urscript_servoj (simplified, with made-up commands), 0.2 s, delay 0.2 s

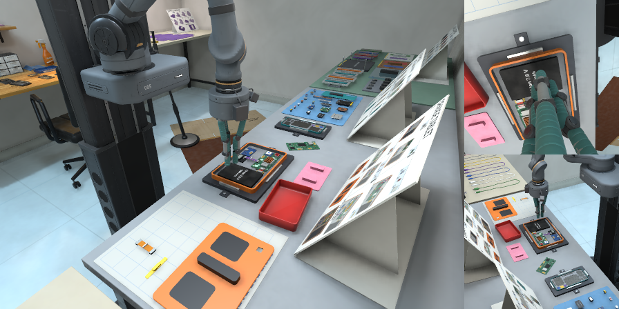R joints 40 -61 37 135 -5 10 82, 430 -5 77, 0 -1 -100, -87 -50 1, 12. Torso joints 862. Base. Camera 800 -538 488, -48 71 -52, 83 55 -2
servoj([0.6907, -1.0619, 0.6418, 2.3598, -0.0909, 0.1663, 1.4293])
rq_move(231)
set_torso([0.862])
set_base([0.000, 0.000, 0.0000])

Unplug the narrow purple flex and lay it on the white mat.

servoj([0.5331, -1.1375, 0.7447, 2.2299, -0.0514, 0.1950, 1.6084])
